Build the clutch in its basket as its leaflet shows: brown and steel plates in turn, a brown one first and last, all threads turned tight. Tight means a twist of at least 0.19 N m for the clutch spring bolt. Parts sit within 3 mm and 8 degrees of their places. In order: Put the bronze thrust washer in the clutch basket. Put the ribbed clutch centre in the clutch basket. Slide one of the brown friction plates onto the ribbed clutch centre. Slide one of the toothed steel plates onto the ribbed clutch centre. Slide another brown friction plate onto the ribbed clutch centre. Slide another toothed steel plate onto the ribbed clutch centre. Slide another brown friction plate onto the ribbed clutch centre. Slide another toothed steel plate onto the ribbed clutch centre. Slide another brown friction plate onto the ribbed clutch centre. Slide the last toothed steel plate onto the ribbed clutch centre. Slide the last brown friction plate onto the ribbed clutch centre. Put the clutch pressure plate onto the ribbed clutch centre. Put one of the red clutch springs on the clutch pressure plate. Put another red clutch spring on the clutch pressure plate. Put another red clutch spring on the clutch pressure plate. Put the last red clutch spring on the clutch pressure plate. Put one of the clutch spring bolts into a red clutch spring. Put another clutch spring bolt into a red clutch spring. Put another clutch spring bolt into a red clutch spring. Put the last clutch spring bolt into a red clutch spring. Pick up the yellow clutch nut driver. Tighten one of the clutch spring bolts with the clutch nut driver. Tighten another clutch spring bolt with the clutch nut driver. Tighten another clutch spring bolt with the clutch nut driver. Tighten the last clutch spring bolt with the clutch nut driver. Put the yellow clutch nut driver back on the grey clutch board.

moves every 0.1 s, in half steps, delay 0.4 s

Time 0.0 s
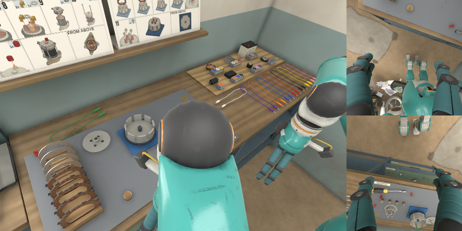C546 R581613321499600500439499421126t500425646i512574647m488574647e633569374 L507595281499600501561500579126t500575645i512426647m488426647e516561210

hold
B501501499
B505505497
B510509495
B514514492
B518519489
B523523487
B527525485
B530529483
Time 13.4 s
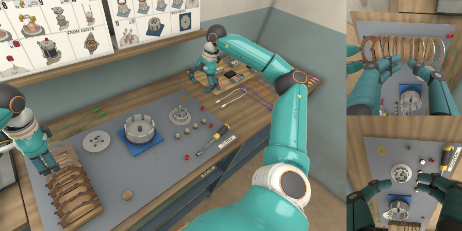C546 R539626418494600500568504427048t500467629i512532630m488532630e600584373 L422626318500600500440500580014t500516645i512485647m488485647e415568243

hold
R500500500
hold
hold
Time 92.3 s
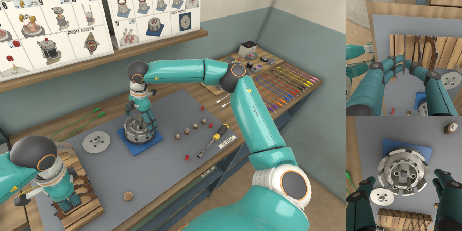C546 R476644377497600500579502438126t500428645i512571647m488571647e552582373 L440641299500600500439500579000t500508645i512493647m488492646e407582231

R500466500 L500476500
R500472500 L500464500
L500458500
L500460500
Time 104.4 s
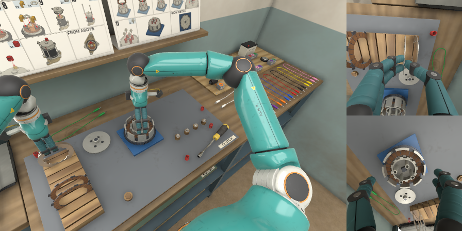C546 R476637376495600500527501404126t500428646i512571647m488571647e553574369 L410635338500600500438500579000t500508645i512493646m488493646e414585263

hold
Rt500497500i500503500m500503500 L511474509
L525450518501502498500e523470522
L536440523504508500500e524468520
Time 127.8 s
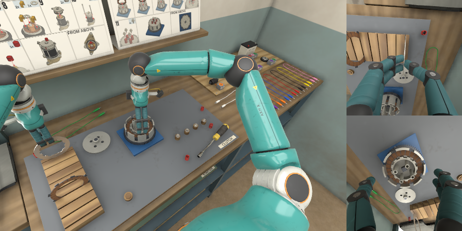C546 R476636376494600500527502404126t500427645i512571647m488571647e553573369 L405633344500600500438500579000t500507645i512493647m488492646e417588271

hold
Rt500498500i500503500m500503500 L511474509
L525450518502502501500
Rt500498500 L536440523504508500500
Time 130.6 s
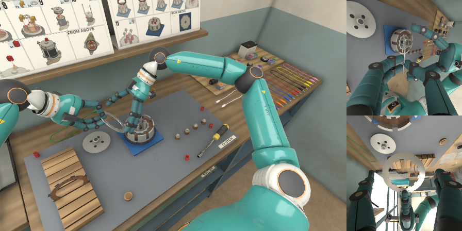C546 R461619360445571456562499421126t500425645i512574647m488574647e568586377 L451614352555571544556430544000t500507645i512493647m488492646e408599257

R502500501
Rt500505500i500496500m500496500
R498506495498502505500t500506500i500495500m500495500
R493512490496504509500t500505500m500496500
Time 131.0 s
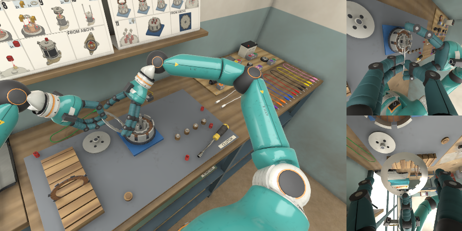C546 R460621359444570456562499421126t500425645i512574647m488574647e566586377 L452614352556570544556429543000t500507645i512493647m488492646e408599257

R493512492496504509500t500504500i500497499m500496500
R495508496499502508500t500504500i500497500m500496500
R499504497i500496500m500496500
Rt500503500i500496500m500496500
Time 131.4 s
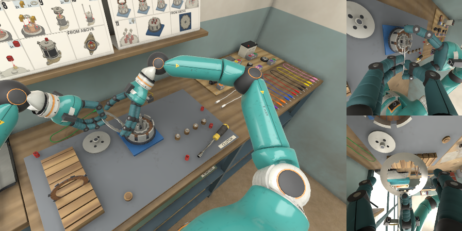C546 R459622358442568456561500421123t500430646i512569647m488570647e567586377 L452614352556571544556429543000t500507645i512493647m488492646e408599257

Ri500496500m500496500
Rt500503500i500496500m500496500
Ri500496500m500497500
Rt500503500i500496500m500497500
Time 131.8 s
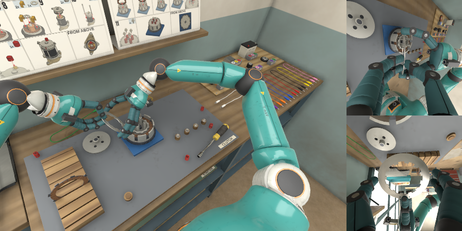C546 R458623357438565456560502420114t500434646i512565647m488565647e569589378 L452614352556571544556429543000t500507645i512493647m488492646e408599257

Rt500503500i500496500m500497500
Rt500499500i500496500m500496500
Rt500501500i500499500m500499500
Rt500503501
Rt500506501i500499500m500499500
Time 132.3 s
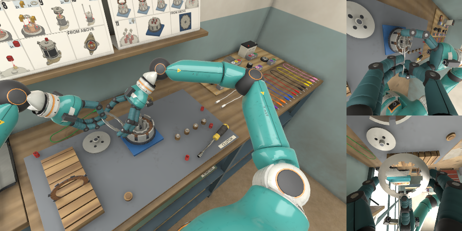C546 R458623357439565456560502420105t500438646i512559647m488560647e569589378 L452614352556571544556429543000t500507645i512493647m488492646e408599257

Ri500498500m500498500
Rt500504500i500497500m500497500
hold
hold
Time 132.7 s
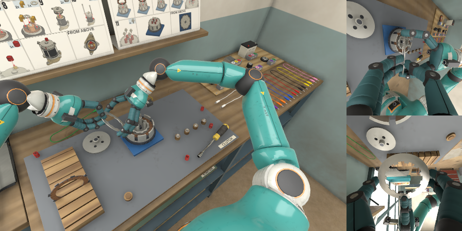C546 R458623357439565456560502420104t500438646i512559647m488559647e569588378 L452614352556571544556429543000t500507645i512493647m488492646e408599257

hold
Lt500496498i500503499m500503499
Lt500501500i500501500m500501500
Lt500502500i500498500m500498500
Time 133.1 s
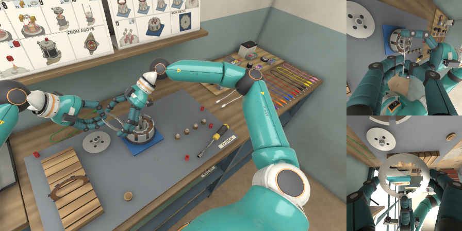C546 R458623357439565456560502420103t500439645i512558646m488559647e569588378 L452614352556571544556429543000t500507645i512493647m488492646e408599257

Lt500502500i500497500m500497500
Lt500503500i500496500m500496500
Lt500506500i500494500m500494500
Lt500506500m500496500
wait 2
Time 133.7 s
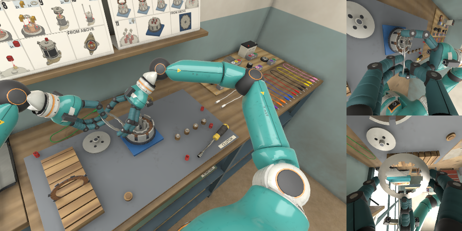C546 R458623357439565456560502420103t500439645i512558646m488559647e569589378 L452614352556571544556429543002t500510646i512491647m488490646e408599257

hold
L495494496
L485482489
R502500501501500498500 L477478478496492500500
R506502505505498494500 L474486466487478500500e494470464
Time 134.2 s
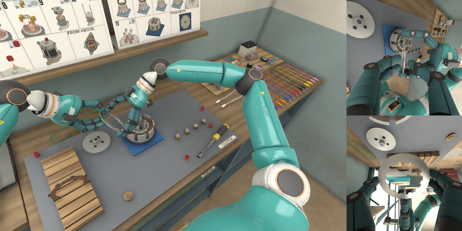C546 R458623357439565456560502420103t500439645i512558646m488559647e569589378 L452614352556571544556429543013t500516646i512485647m488486646e408599257

R514506517516494483500 L475498458477464503500e494464451
R527512532529490469500 L478510453472450505500e495468449
R535514540537486457500 L478522451467444505500
R539520544541484453500 L478526451465442504500
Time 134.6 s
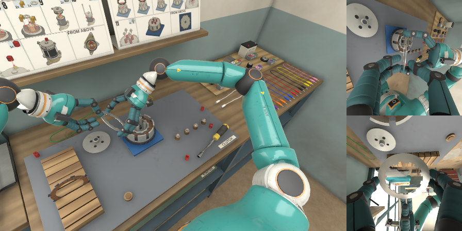C546 R459623358439566456560502420103t500439645i512558646m488559647e569588378 L448611349554572544554430547013t500516646i512485647m488486646e407598254

R541518545544484452500 L478522453465442504500
R543520546544484452500 L478524451465440504500
R536522541540486456500 L478524451465440504500
R526532529530490468500 L478524453465442504500
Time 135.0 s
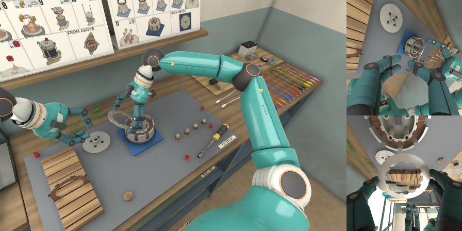C546 R465627365461587469567503426103t500439645i512558646m488559647e563582375 L443614338535583544532445577013t500516646i512485647m488486646e406591244

R516540518518494480500 L479524455465442504500
R508548506e491508500 L479524455467442505500e507480503
R502546501 L481526454467442505500
R499532497 L480526456467446505500
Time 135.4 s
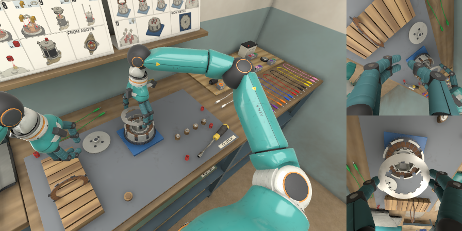C546 R474632375494600495575501434103t500439645i512558646m488559647e553576370 L437619327515593532494468595013t500516646i512485647m488486646e407586239

R500518500 L483532466472456503500
L488542477482470501500
R500502500 L495544487491486500500
L498536495
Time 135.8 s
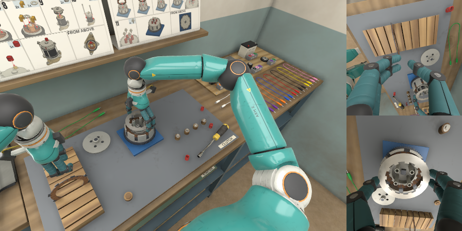C546 R476641376500600500576500435103t500439645i512558646m488559647e550577370 L432625317503599512454491588013t500516646i512485647m488486646e408583240

L498522499
L500508500500500500500
hold
hold
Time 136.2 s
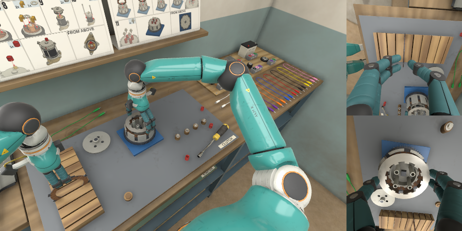C546 R476643376500600500576500435103t500439645i512558646m488559647e550578370 L430634312501600500438500579013t500516646i512485647m488486646e407584241

hold
R500504500501498503500 L500508500
R501508503503496503500 L500514500
R501506503 L500520500499500502500
L500522500
L502518501
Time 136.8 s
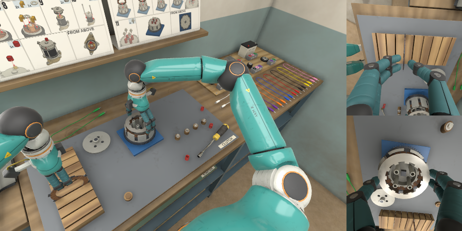C546 R476643376500600500576500435103t500439645i512558646m488559647e550578370 L430636312501600500438500579013t500516646i512485647m488486646e407585241

L503510499
L501506498
hold
hold
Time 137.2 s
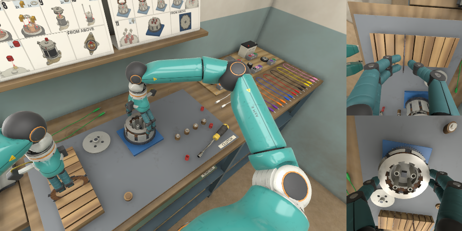C546 R476644377499600501577502437103t500439645i512558646m488559647e551579371 L430640312500600500438500579013t500516646i512485647m488486646e407587241

hold
Rt500502500i500499500m500499500 Lt500495500i500505500m500504501
Rt500501500i500500501m500500501
Rt500498500i500502500m500502500 Lt500495500i500506500m500505500
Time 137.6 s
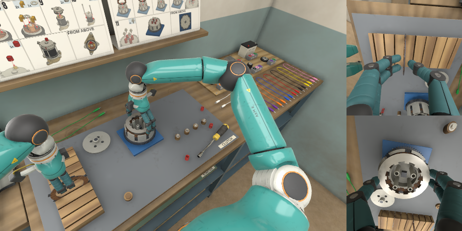C546 R476644377499600501577502437103t500439645i512558646m488559647e551579371 L430641312500600500438500579013t500516646i512485647m488486646e406587241

Rt500497500i500503500m500503500 Lt500495500i500506500m500506500
Rt500496500i500504500m500504500 Lt500495500i500506500m500506500
Rt500491500i500510500m500509500 Lt500499499i500501499m500501499
Ri500509500m500509500 Lt500496498i500503498m500502498
Ri500506500 Lt500493496i500505497m500504497
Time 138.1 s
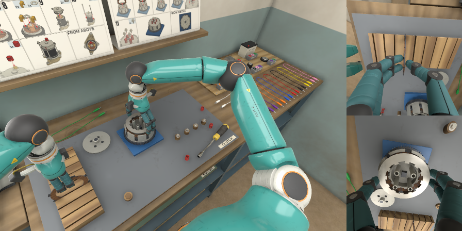C546 R476644377499600501577502437106t500437645i512560647m488560647e551579371 L430641312500600500438500579004t500511646i512490647m488490647e406587241

Lt500491496i500507497m500506497
hold
hold
hold
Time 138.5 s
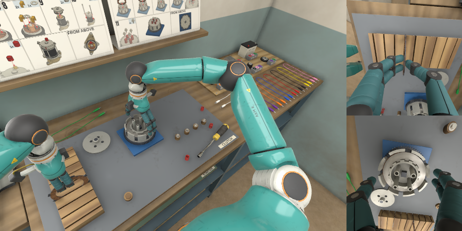C546 R476644377499600501577502437125t500428645i512570647m488570647e551579371 L430641312500600500438500579000t500509645i512492647m488492646e406587241

R500492500 L500498500
R500478500 L500496500
R500468500 L500488500
R500466500 L500476500
R500474500 L500466500
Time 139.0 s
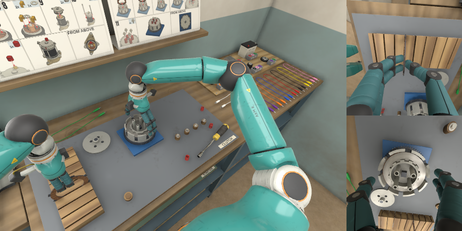C546 R476644377499600501577502437126t500427645i512571647m488571647e551579371 L430641312500600500438500579000t500508645i512493646m488492646e406587241

R500488500 L500458500e508478501
L501460503
L502470501
L500484500
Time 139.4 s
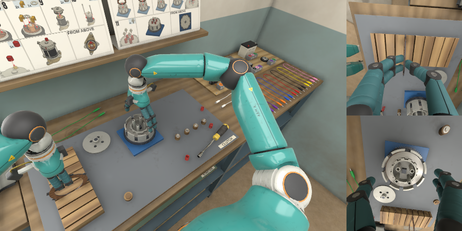C546 R476637377498600501577502437126t500427645i512571647m488571647e551577370 L430638312500600500438500579000t500508645i512493646m488492646e407587241

hold
hold
L500500500
hold
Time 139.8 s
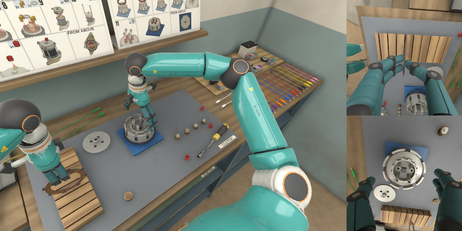C546 R476637377499600501577502437126t500427645i512571647m488571647e551576370 L430630312500600500438500579000t500508645i512493646m488492646e408583241

Rt500497500i500503500m500503500 L506486505
L518462515
L527446523503504499500
L531444529507512499500
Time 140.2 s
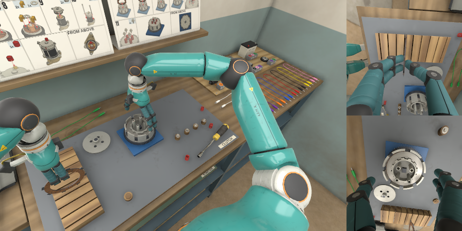C546 R476637377499600501577502437126t500427645i512571647m488571647e551576370 L430630312500600500438500579000t500508645i512493646m488492646e408583241

L529456533513522500500
L522476534521534498500
L517492536524542496500
L513498534526544496500
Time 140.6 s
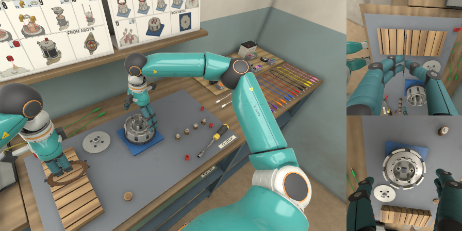C546 R476637377499600501577502437126t500424645i512574646m488574647e551576370 L434622316500600501440499580000t500508645i512493646m488492646e410580245

L515496535526544496500
L516496533526544496500e493510490
R499496497497500503500 L515498535528544497500
R494488493491502509500 L515498535528544497500
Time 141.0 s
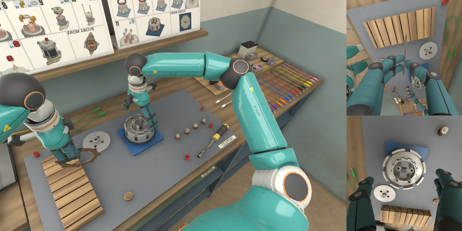C546 R476637376499600501577502437126t500424645i512574647m488574647e551576370 L439617324504599516463487592000t500508645i512493646m488492646e410580247

R489478486483508519500 L515498535526546496500
R482466481473510525500 L515496535526546496500
R478456475466512531500 L514498537526544496500
R477454472465514534500 L514498537526544496500
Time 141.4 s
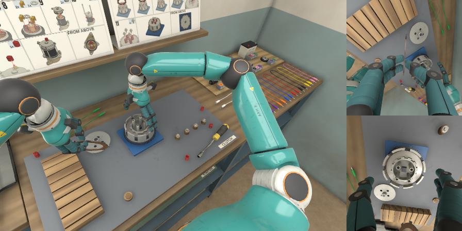C546 R475636376497600499577502437126t500424645i512574647m488574647e551576370 L443616332514594532495468595000t500508645i512493646m488492646e409583246

R477456472464514536500 L514498537527544495500
R477454472464512536500e544516514 L514498537527546495500
R477460472465512533500 L514498537526546496500
R477470472469512530500 L515498535526544496500
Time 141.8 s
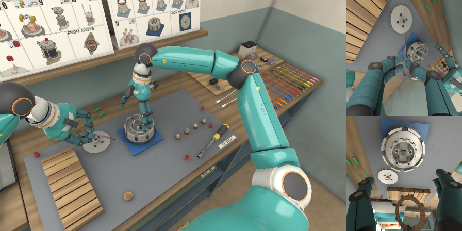C546 R471628371476595480571503430126t500424645i512574647m488574647e558578372 L446615340529586542524451584000t500508645i512493646m488492646e407588247

R476488476478508523500 L513500530523538497500
R473510477488504512500 L509500524516528499500
R477522478 L505498513510516498500
R483520484 L502500505504506500500
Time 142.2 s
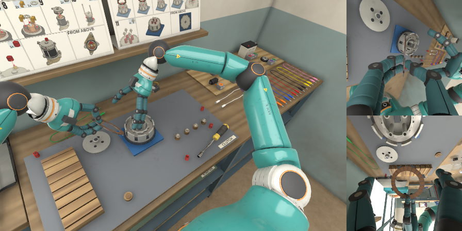C546 R466618364451578461564501423126t500424645i512574647m488574647e567581376 L450614348547576545547435560000t500508645i512493646m488492646e407595252

R491512491 L500500500
hold
hold
R499502502
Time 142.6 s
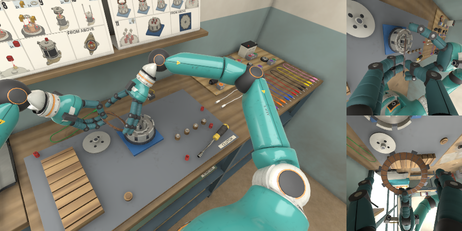C546 R460620359444571456561500421126t500424645i512574647m488574647e567585377 L452614352556571543555429544000t500508645i512493646m488492646e408600257

hold
R498502499t500506500i500495500m500495500
R495504496499502502500
R494506493t500506500i500495500m500495500
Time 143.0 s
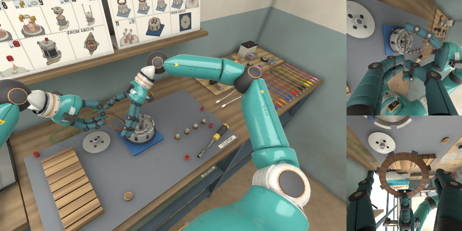C546 R460621359444571456562500421126t500424645i512574647m488574647e566586377 L452614352556571543556429544000t500508645i512493646m488492646e408600257

R495504496500502500500t500504500i500496500m500496500
R499502497t500503500i500495500m500496500
Rt500503500i500496500m500496500 Li500507497m500505499
Rt500503500i500496500m500496500
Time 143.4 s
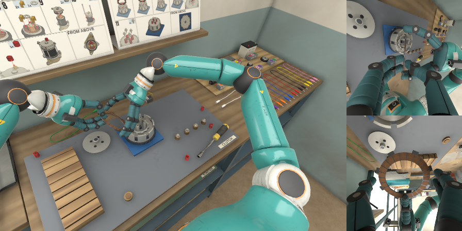C546 R459622358443570456561500421122t500430645i512569647m488569647e566586377 L452614352556571543556429544000t500508645i512493646m488492646e408600257

Rt500503500i500496500m500496500
Rt500503500i500496500m500496500
Rt500498500i500496499m500496499
Ri500496500m500496500
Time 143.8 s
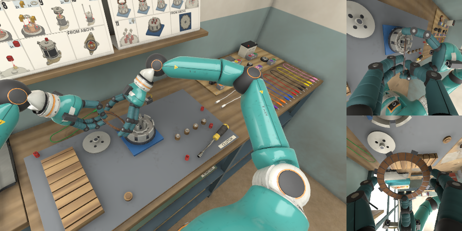C546 R459622358443570457560500420113t500434645i512564647m488564647e566586377 L452614352556571543556429544000t500508645i512493646m488492646e408600257

Ri500502500m500496500
Ri500503500m500495500
Rm500495500
Rm500495500
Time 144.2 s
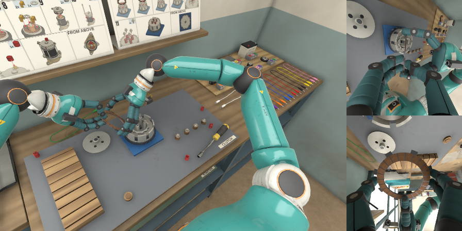C546 R459622358443570457560500420108t500434645i512559646m488560647e566586377 L452614352556571543556429544000t500508645i512493646m488492647e408600257

Rt500506501i500498501m500498501
Rt500507501i500497501m500498501
Rm500497501
Rm500494501
Ri500498500 Lt500496499i500504499m500503499
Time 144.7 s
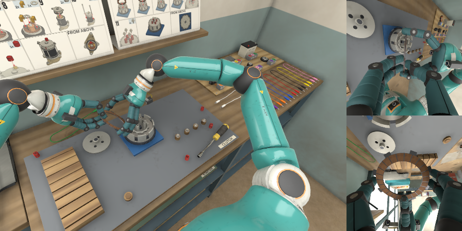C546 R459622358443570457561500420109t500433645i512561647m488557646e566586377 L452614352556571544556429544000t500508645i512493646m488492647e408600257

Rm500495501 Lt500501500i500501500m500501500
Rm500496500 Lt500501500i500498500m500498500
Lt500502500i500497500m500497500
Lt500503500i500496500m500496500
Lt500506500i500494500m500494500
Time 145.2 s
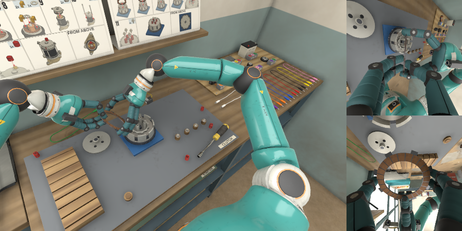C546 R459622358443570457560500420106t500436646i512559647m488558647e566586377 L452614352556571543556429544000t500509645i512493646m488492647e408600257

hold
Lt500503500
hold
hold
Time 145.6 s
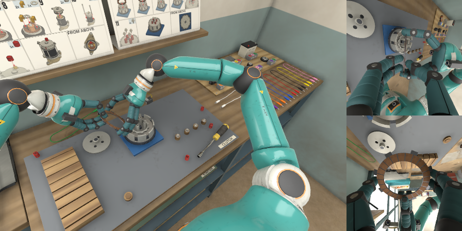C546 R459622358443570457560500420105t500436646i512559647m488558646e566586377 L452614352556571544556429544004t500511645i512490647m488490647e408600257

L495494496
L486482487
R501500503501502498500 L479476479496492500500
R506502507503504493500 L473482472488480501500
R515508516511508481500 L475496467481468502500e494470460
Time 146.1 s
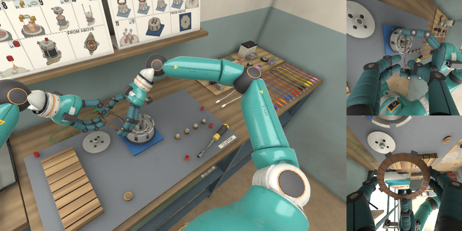C546 R459622358443570457560500420105t500436646i512559647m488558646e566586377 L452614352556571543556429544014t500516646i512485647m488485647e408600257

R526514529518516464500 L477510463474454504500
R535516538523522453500 L478518461469446506500
R540520542526524448500 L478520461467444505500
R543522546528526447500 L480520462465444504500
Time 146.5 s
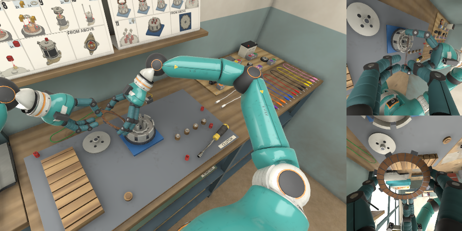C546 R459623358444572458559499419105t500436646i512559647m488558646e566585377 L448610348552573544553431550014t500516646i512485647m488485647e407597253

R540524547528526447500e447460467 L480520462465442504500
R535528540523522453500 L479520464467442505500
R524534529518516464500 L479522464467444505500
R514542517512508479500 L479522464467444505500
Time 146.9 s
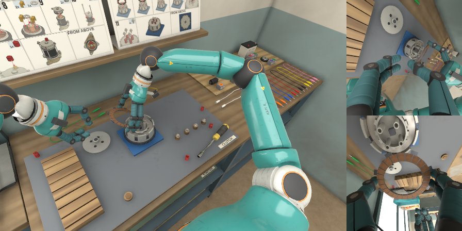C546 R467627366465591478546496411105t500436646i512559647m488558646e561576373 L442614340533584544530447579014t500516646i512485647m488485647e406590245

R506546507504504491500 L479522464467444505500
R502544501 L478520466467444505500e510484518
R501532498 L480520467467446505500e510482516
R501518498 L483518470472452505500
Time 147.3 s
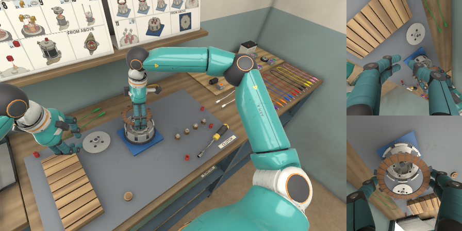C546 R475633375496600498530499405105t500436646i512559647m488558646e551571367 L437619332514594531493469595014t500516646i512485647m488485647e408585244

L488514479479466503500
R500502500 L491508487488480501500
L495502496496490500500
R500500500
